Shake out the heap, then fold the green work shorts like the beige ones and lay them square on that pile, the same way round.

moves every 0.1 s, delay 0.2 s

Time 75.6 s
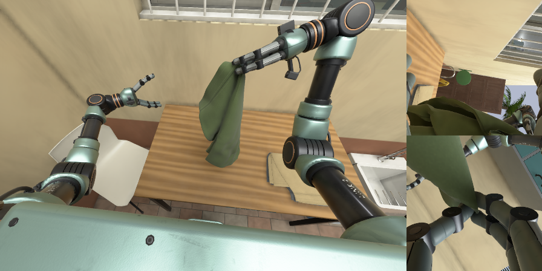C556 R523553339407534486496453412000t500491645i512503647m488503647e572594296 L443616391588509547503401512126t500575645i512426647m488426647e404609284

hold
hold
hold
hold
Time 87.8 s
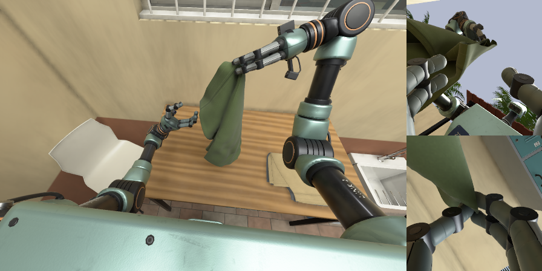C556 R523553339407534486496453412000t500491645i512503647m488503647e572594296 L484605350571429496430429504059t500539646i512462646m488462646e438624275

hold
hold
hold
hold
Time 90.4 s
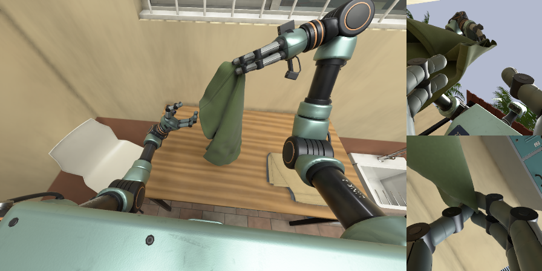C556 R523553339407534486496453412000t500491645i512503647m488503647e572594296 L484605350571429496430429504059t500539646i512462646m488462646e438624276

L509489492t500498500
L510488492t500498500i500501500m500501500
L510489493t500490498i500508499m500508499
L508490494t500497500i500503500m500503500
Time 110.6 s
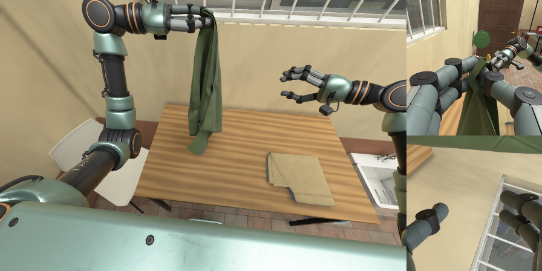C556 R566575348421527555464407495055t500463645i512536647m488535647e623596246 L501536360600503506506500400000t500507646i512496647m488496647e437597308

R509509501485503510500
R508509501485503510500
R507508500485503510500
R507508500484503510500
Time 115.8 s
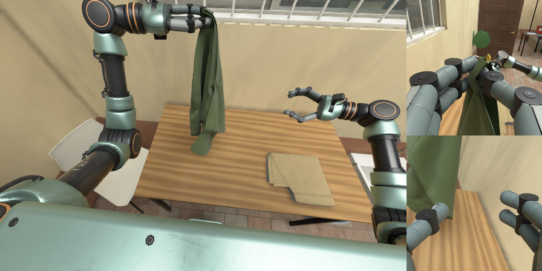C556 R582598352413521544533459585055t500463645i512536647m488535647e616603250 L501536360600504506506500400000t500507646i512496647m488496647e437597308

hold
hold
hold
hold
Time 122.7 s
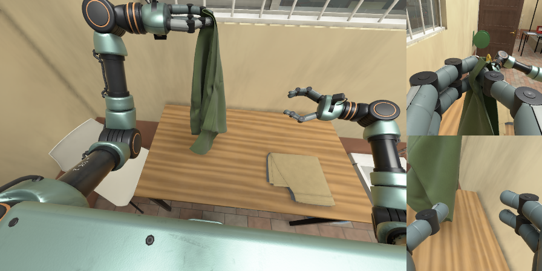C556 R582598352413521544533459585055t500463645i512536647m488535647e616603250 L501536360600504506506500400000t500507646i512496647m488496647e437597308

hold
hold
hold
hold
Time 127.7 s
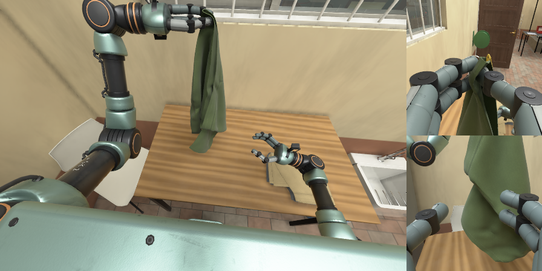C556 R554629327407479531532500595055t500463645i512536647m488535647e593624232 L501536360600503506506500400000t500507646i512496647m488496647e437597309

hold
hold
hold
hold
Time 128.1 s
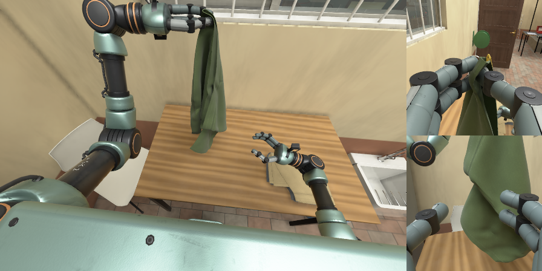C556 R554629327407479531532500595055t500463645i512536647m488535647e593624232 L501536360600503506506500400000t500507646i512496647m488496647e437597309

hold
hold
hold
hold
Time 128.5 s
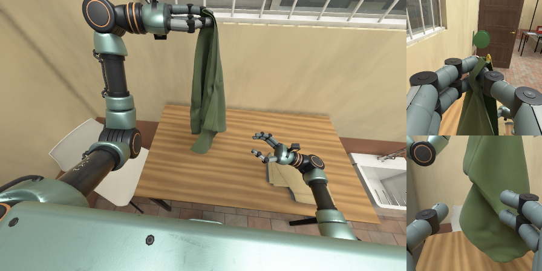C556 R554629327407479531532500595055t500463645i512536647m488535647e593624232 L501536360600503506506500400000t500507646i512496647m488496647e437597309

hold
hold
hold
hold
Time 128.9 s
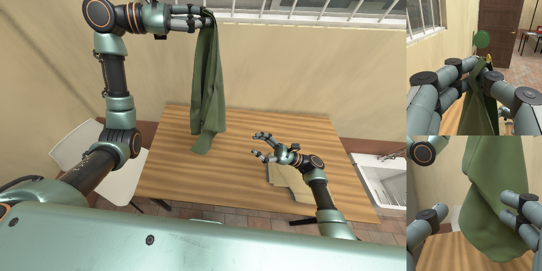C556 R554629327407479531532500595055t500463645i512536647m488535647e593624232 L501536360600503506506500400000t500507646i512496647m488496647e437597309

hold
hold
hold
hold
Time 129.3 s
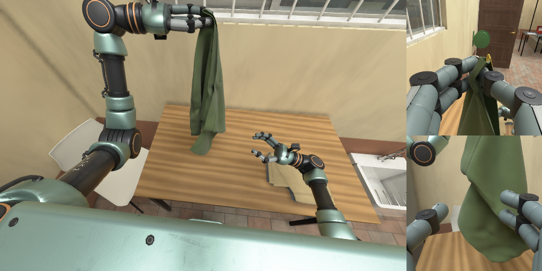C556 R554629327407479531532500595055t500463645i512536647m488535647e593624232 L501536360600503506506500400000t500507646i512496647m488496647e437597309

hold
hold
hold
hold
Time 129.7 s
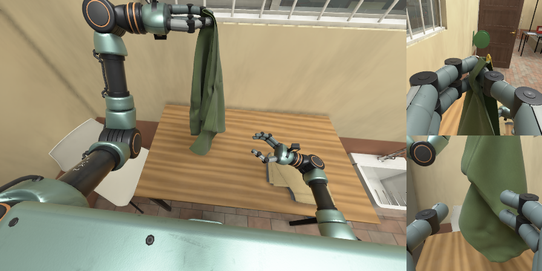C556 R554629327407479531532500595055t500463645i512536647m488535647e593624232 L501536360600503506506500400000t500507646i512496647m488496647e437597309

hold
hold
hold
hold
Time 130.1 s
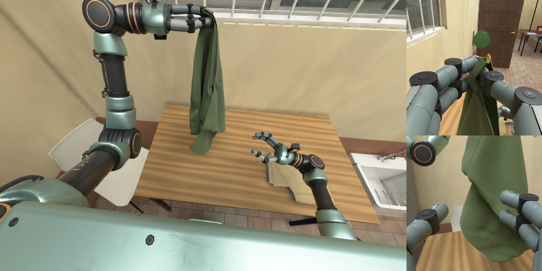C556 R554629327407479531532500595055t500463645i512536647m488535647e593624232 L501536360600503506506500400000t500507646i512496647m488496647e437597309

hold
hold
hold
hold
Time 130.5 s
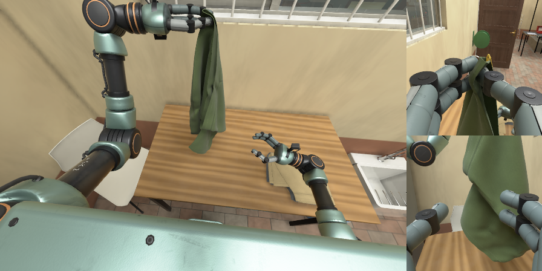C556 R554629327407479531532500595055t500463645i512536647m488535647e593624232 L501536360600503506506500400000t500507646i512496647m488496647e437597309

hold
hold
hold
hold
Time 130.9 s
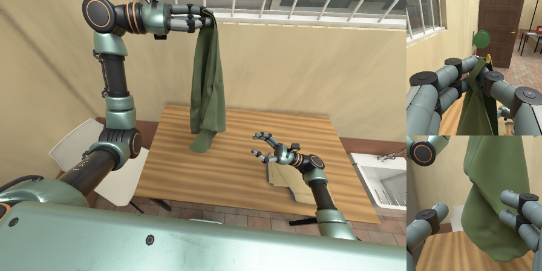C556 R554629327407479531532500595055t500463645i512536647m488535647e593624232 L501536360600503506506500400000t500507646i512496647m488496647e437597309

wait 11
R499499499503502499500t500501500i500499500m500499500
R498499499506504498500t500506499i500495499m500495499
R496499498509507496500t500502500i500498500m500498500 L500498498
R495498498512509495500t500507499i500494499m500494499
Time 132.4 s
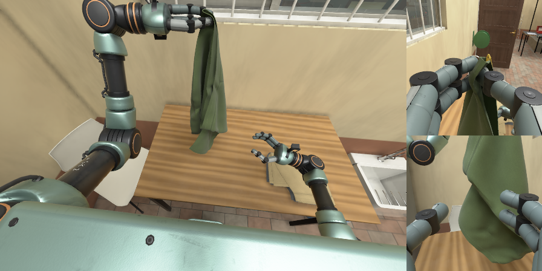C556 R554629327408479533534497594055t500463645i512535647m488535647e593624231 L501536360600503506506500400000t500507646i512496647m488496647e437597309

R495498498513509495500t500499501i500500501m500500501 L501498498500499500500
R496498499514509495500m500501500
R496499499514509494500 L502499499500499499500
R495498499513510494500t500499500i500501500m500501500 L502499499500498499500
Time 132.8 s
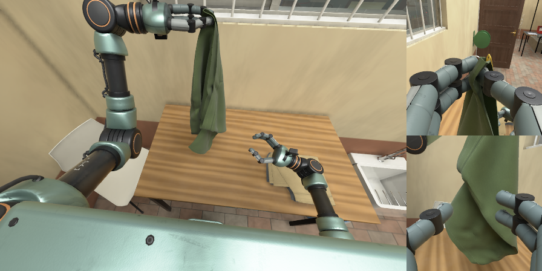C556 R552629327411480540544479587047t500468645i512531646m488531646e592624227 L502535360600504507507500400000t500507646i512496647m488496647e437597309

R495499499513510495500 L503498498500498500500
R495498499513509495500 L503497497500498500500
R495498499513509495500 L504497498500498500500
R495499499514509495500 L505498498500497500500
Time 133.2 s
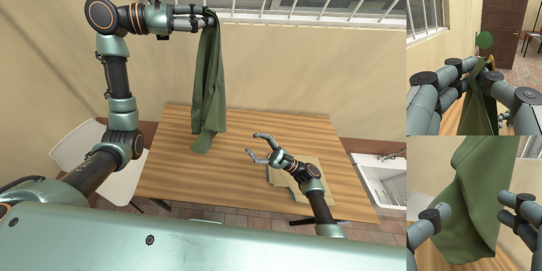C556 R550629327415478548553459574050t500466645i512533647m488533647e590624222 L503535360600503509509500400000t500507646i512496647m488496647e439598308

R496499499514509495500 L506498498501497500500
R496498499513509495500 L506497498501497500500
R495499498513510495500 L506497498500496500500
R495499498513510494500 L507497498500496500500
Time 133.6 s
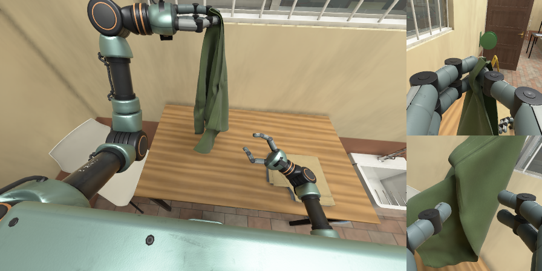C556 R549629328420475554557443559050t500466645i512533647m488533647e587625219 L505535360599503513513500401000t500507646i512496647m488496647e442599308

R495498499513509494500 L508498498500496500500
R495499499513509495500 L508498498500496500500
R495500499514509495500 L508498498500496500500
R495499499514509495500 L508497498500496499500
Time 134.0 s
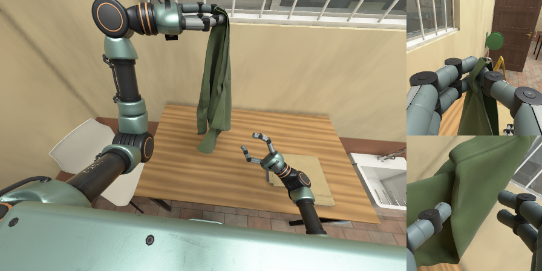C556 R547628328425470560559429539050t500466645i512533647m488533647e583626216 L509535360598504518518500402000t500507646i512496647m488496647e446599307

R495498499513509495500 L508497498500496499500
R495499499513510495500 L508497498500496500500
R495499499513510495500 L508497498501496500500
R496499499513509495500 L507497498501496500500
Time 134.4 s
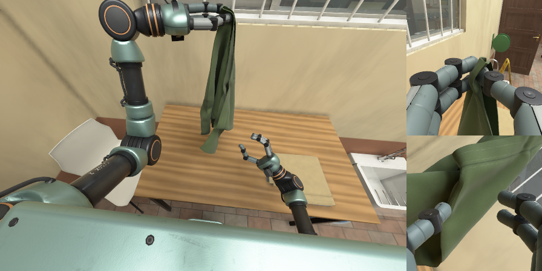C556 R545628328431463563557419515050t500466645i512533647m488533647e577628215 L512534360597503524524500403000t500507646i512496647m488496647e452600305

R496499500513509494500 L506498498500496500500
R495499500514509494500 L506498498500496500500
R495498499514509495500 L506498498500497500500
R495498499513509495500 L506498498500497500500
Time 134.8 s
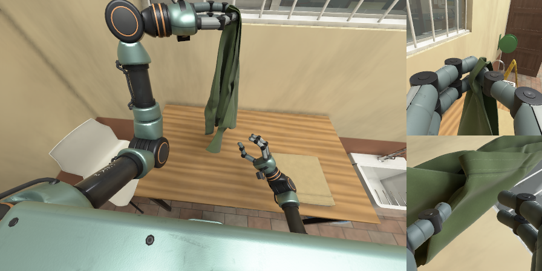C556 R544628328437456564551414491050t500466645i512533647m488533647e572629215 L516534360596503529529500404000t500507646i512496647m488496647e458601304

R495499500513509495500 L504498498
R495499500513509494500 L503498498500498500500
R495499499513509494500 L503498499500498500500
R495499500513509495500 L503498498
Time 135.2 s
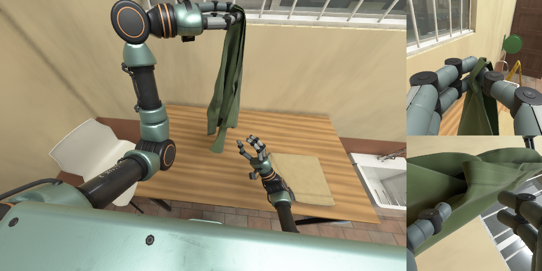C556 R542628329443447563540415465050t500466645i512533647m488533647e567630218 L518533360594504533533500406000t500507646i512496647m488497647e463601302

R495499500513509495500 L502498498501499500500
R495499499513509495500 L501498498
R496499499514510495500 L501498498500499499500
R496498500513509495500
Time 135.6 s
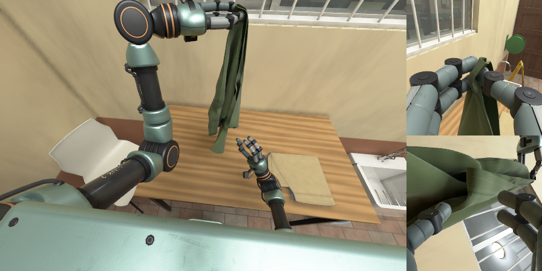C556 R540627329446440559527421445050t500466645i512533647m488533647e563631221 L520533360593504535535500406000t500507646i512496647m488497647e466600301

R496499500510507495500 L500498498500499500500
R497499500508505496500
R498499499504503498500
hold
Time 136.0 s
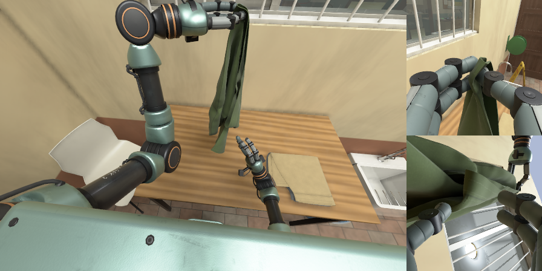C556 R539627329449434555514431429050t500466645i512533647m488533647e560631225 L520533360593503536536500407000t500507646i512496647m488497647e468601300

hold
hold
hold
hold
